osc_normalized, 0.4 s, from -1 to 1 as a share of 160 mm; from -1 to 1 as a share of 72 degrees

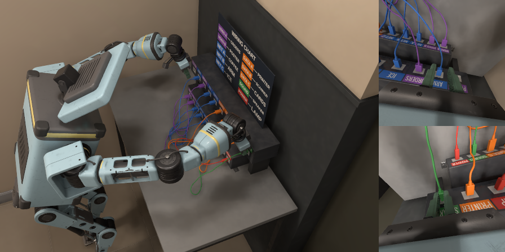R 724 -294 163, 32 -1 -95, 0 100 -1, 11. L 673 241 197, 32 0 -95, -1 100 0, 29. Base. Camera 130 -1118 1388, 26 63 -74, 93 -37 1

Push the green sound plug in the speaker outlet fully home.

[-0.028, 0.002, 0.001, 0.000, 0.000, 0.000, 1.00, 0.000, 0.000, 0.000, 0.000, 0.000, 0.000, 0.47, 0.000, 0.000, 0.000]
